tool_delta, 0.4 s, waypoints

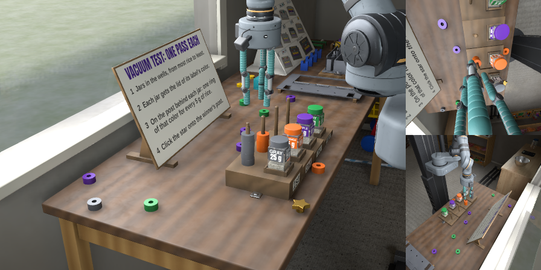R 126 415 1125, -1 100 1, 99 1 15, 43. Base. Camera 590, -2 42 91, 100 4 0

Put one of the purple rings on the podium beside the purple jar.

R561476591500499535500
